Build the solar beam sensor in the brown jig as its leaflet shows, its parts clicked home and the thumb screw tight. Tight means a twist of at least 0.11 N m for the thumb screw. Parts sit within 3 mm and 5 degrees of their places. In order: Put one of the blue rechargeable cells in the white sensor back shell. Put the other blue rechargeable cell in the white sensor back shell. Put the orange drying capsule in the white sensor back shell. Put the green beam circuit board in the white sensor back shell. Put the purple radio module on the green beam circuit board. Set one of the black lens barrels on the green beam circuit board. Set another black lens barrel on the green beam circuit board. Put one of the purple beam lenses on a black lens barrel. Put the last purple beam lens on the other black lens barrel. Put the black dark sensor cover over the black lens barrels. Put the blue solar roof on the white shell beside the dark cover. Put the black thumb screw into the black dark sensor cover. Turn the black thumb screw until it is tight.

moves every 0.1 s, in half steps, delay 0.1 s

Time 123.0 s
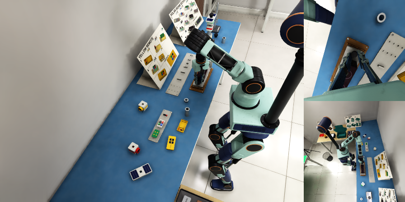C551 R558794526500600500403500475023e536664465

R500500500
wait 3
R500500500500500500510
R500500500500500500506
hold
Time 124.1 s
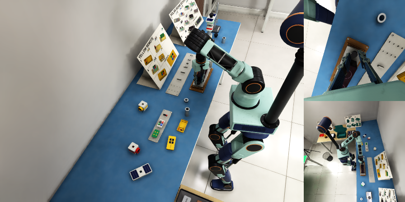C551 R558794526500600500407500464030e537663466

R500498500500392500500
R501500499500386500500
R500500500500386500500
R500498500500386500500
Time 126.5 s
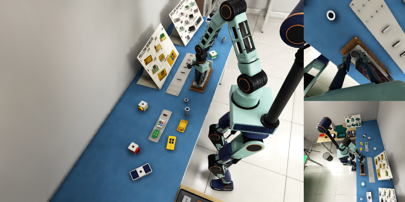C551 R557794526500600500425500566030e582645495

R500500500500386500500
R500502500500386500500
R503504500500386500500
R500508500500390500500
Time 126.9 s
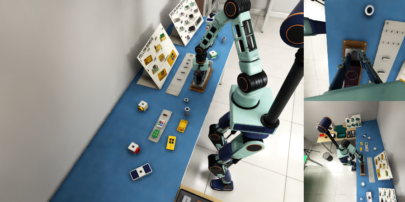C551 R558794526500600500401500484030e588646500

R499506499500426500500
R500502500500472500490
hold
hold
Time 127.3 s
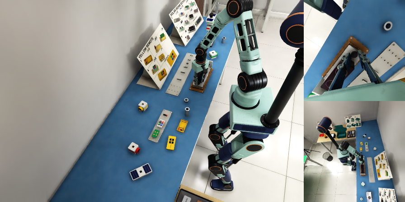C551 R557795526500600500412500452024e590647502

hold
hold
R500500500500500500494
hold
hold
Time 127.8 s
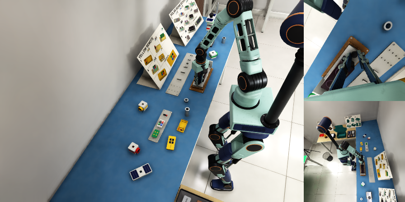C551 R557795526501600500412500452024e590647502

R500500500500548500500
R500500500500598500500
R500502500500614500500
R500502500500614500500
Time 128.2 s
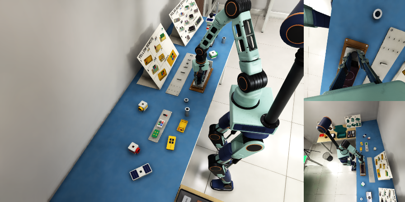C551 R558795526500600499400500508024e586646499

R500502500501614501500
R500502500501612501500
R499502499500614500500
R499502499500616500500
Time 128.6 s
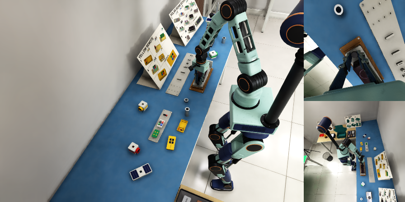C551 R558795526500600500442500582024e579646495

R499502499500614500500
R500502500500614500500e464502478
R500502500500614500500
R500502500500616500500
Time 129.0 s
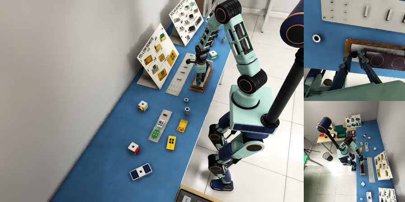C551 R558795526500600500525500597024e572646490

R500502500500614500500
R500502500500612500500
R500502500500614500500
R500502500500614500500
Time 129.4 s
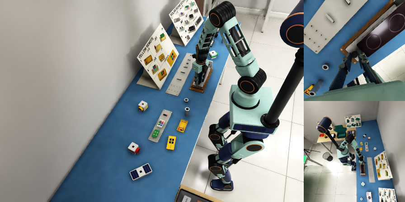C551 R558795526500600500590500543024e565647485

R500502500500614500500
R500502500500614500500
R499502499501614501500e460516472
R499502499501616501500
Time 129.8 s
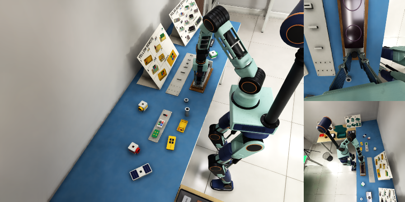C551 R558795526500600500591500460024e557650480

R500502500500616500500
R500502500500612500500
R500502500500612500500
R500502500500616500500
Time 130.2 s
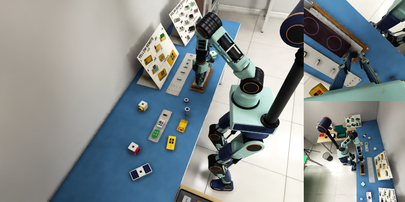C551 R558795526500600500528500404024e549654474

R499502499500616500500
R499502499500612500500
R499502499500612500500
R499502499500616500500
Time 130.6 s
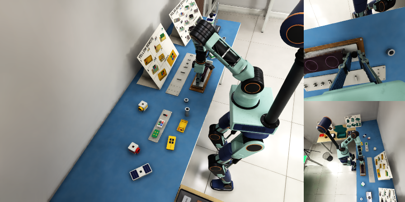C551 R558795526500600500444500417024e541659469

R499502499500614500500e466532477
R499502499500606500500
R499502499500566500500
R499502499500522500500
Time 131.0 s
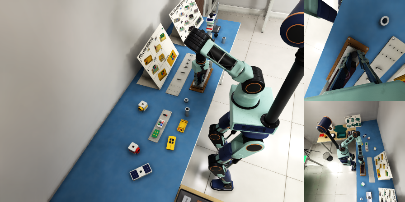C551 R558795526500600500404500474024e536665465

R499502499500504500500
hold
hold
R499502499500498500510
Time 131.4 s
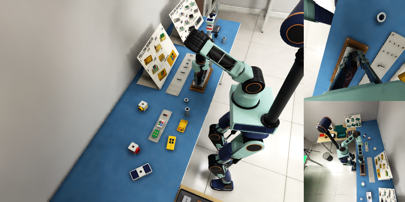C551 R558795526500600500403500476024e536665465

R499502499500498500506
hold
R503500500
R503500500500492500500
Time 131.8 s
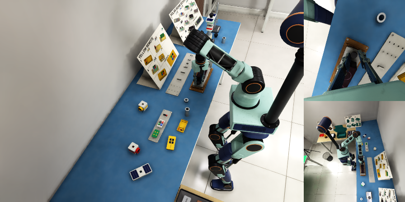C551 R557795526500600500403500475030e536665465

R500496500500452500500
R500492500500408500500
R501494501500390500500e528472517
R501498501500386500500
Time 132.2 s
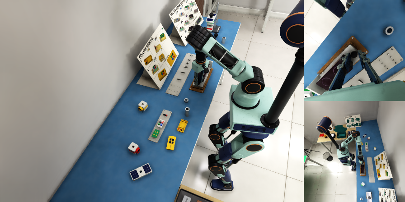C551 R558794526500600500432500427030e540660468

R500500500500386500500
R500498500500386500500
R500500500500386500500
R500500500500386500500
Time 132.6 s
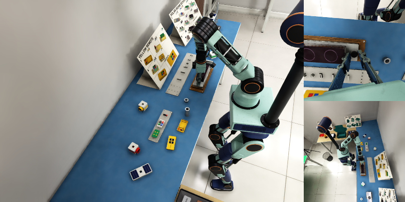C551 R557794526500600500513500401030e548654473

R500500500500386500500
R500500500500386500500
R500498500501386499500
R500498500501384499500
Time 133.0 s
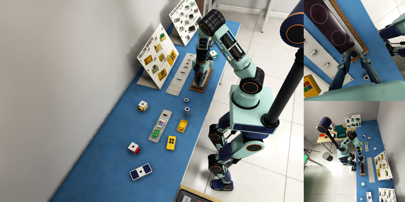C551 R557794526500600501584500446030e556649478

R500500500500386500500
R500500500499386499500
R500500500499388499500
R499500501500386500500
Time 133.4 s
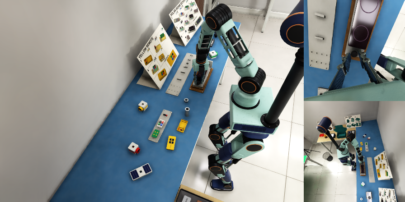C551 R557794526500600500596500529030e564647484

R501500501500386500500
R501500499500386500500e529494518
R500500500500386500500
R500500500500386500500
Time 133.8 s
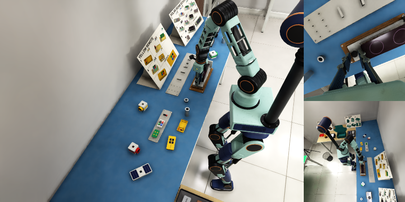C551 R557794526500600500539500592030e571645488

R501500501500386500500
R500500500500386500500
R500500500500386500500
R500500500500388500500
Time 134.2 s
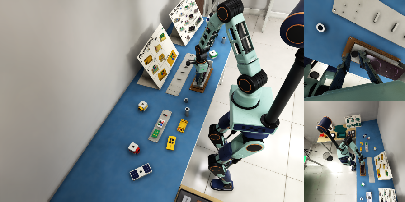C551 R558794526500600500455500589030e578645493

R500500500500388500500
R500500500500386500500
R500500500500386500500
R500502500500386500500
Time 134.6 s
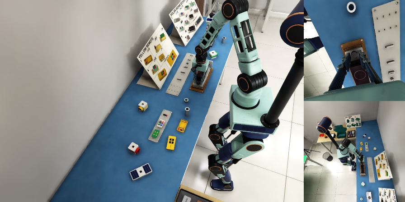C551 R557794526500600500403500523030e585645498

R500506500500388500500e521508519
R500508500500394500500
R500504500500436500500
R500502500500478500489
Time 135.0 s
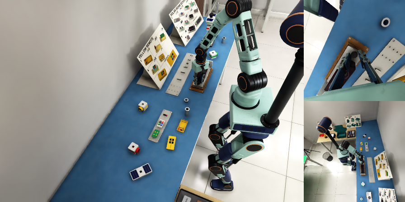C551 R557795526500600500411500454030e589647501

hold
R500500500
hold
hold
R500500500500500500494
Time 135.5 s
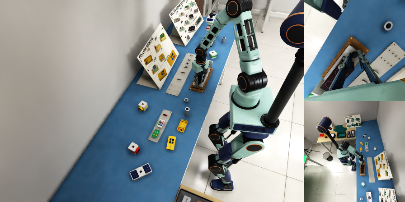C551 R557795526500600500412500452024e589647502

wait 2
R500500500500550500500
R500500500500598500500
R500500500500614500500
R500500500500612500500
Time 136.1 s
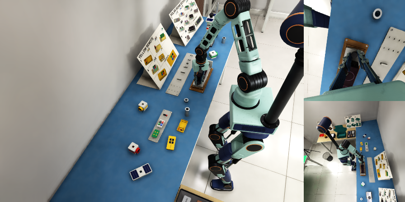C551 R557795526500600499400500498024e586647500

R500500500500614500500
R500500500500614500500
R500500500500614500500
R500500500500612500500
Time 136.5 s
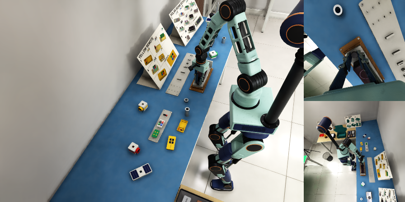C551 R557795526500600499442500582024e579646495

R500500500500614500500
R500500500500614500500
R500500500500614500500
R501500499500614500500
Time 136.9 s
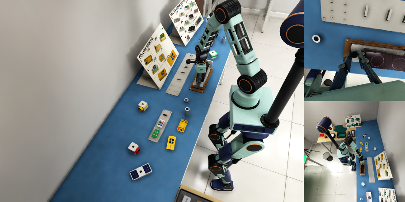C551 R557795526499600500525500597024e572646491

R500500497500614500500e459506474
R499500499500612500500
R499500499500614500500
R500500500500612500500
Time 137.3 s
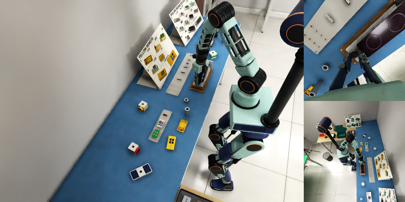C551 R557795526500600500590500543024e564647485

R500500500500614500500
R500500500499616501500
R500500500499614501500
R499502499500614500500
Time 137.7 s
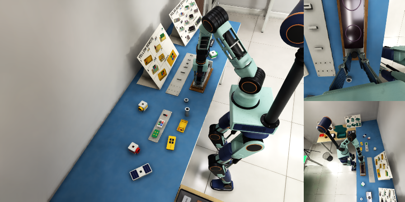C551 R558795526500600500591500459024e556650480

R499502499500614500500
R499502499500612500500
R499502499500614500500
R499502499500614500500
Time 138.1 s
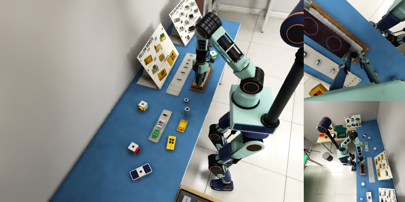C551 R558795526500600500527500404024e548654475

R499502499500614500500e460528469
R499502499500616500500
R499502499500616500500
R499502499500614500500
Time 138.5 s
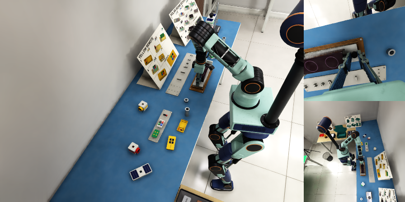C551 R557795526500600500444500417024e541660469

R501502499500614500500
R501502496497606500500
R500502497497568500500
R499502499500524500500
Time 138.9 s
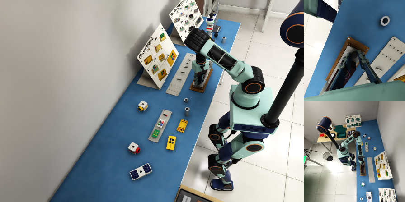C551 R558795526500600500404500473024e536665466

Re494506495
hold
hold
R500502497500500500510
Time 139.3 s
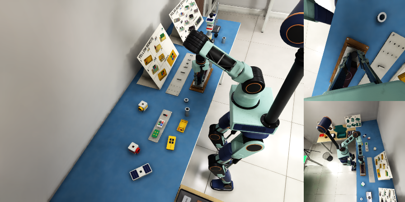C551 R558795526500600500403500475024e535666465

R500502497500500500507
hold
hold
R501494501
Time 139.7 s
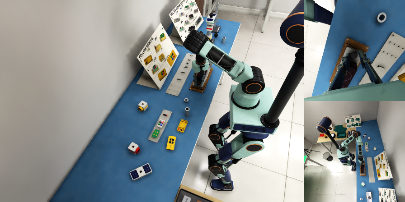C551 R557796526500600500403500476031e535666465

R500470500
R500444500500500500539
R501428499
R501422499499500499500
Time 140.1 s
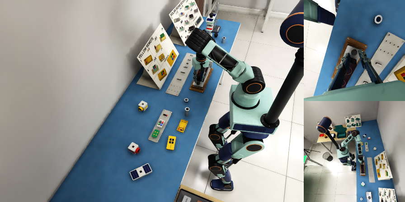C551 R557787526500600500403500476037e537662462

R500424500
R500430503
R501448501
R500464500
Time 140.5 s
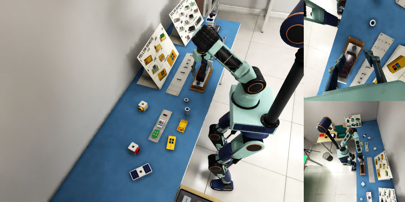C551 R558770526500600500403500476070e544653453

R499482501
hold
hold
hold
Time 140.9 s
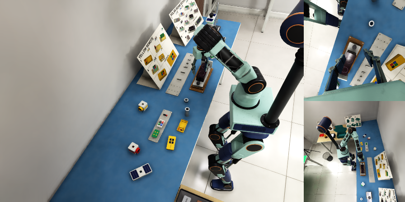C551 R557768526500600500403500476070e545652452

hold
hold
hold
hold
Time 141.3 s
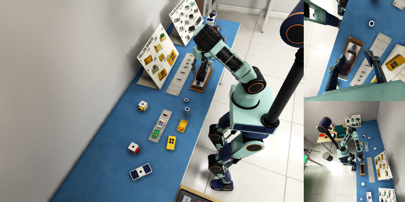C551 R557768526500600500403500475070e545652452

hold
hold
hold
hold
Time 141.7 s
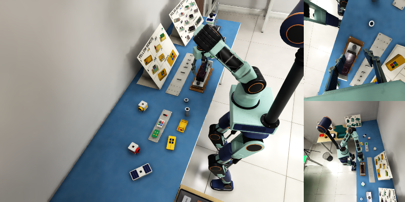C551 R557768526500600500403500475070e545652452

done
